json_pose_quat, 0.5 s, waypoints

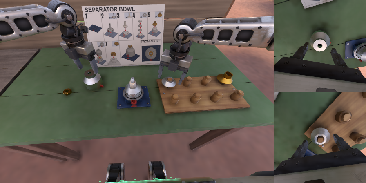R 474 -174 64, 0 0 -100, -50 -87 0, 86. L 512 204 103, 0 0 -100, -40 -92 0, 76. Base. Head -3 52. Camera 115 -3 424, 62 -3 -78, -4 -100 0
{"right": {"position": [0.474, -0.174, 0.064], "rotation": [0.001, 0.966, -0.257, 0.001], "gripper": 0.086}, "left": {"position": [0.512, 0.204, 0.103], "rotation": [0.002, 0.979, -0.206, -0.001], "gripper": 0.076}, "base": [0.000, 0.000, 0.000], "head": [-0.045, 0.902]}

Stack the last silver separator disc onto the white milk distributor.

{"right": {"position": [0.473, -0.174, 0.047]}, "left": {"position": [0.512, 0.204, 0.104]}, "head": [-0.044, 0.900]}
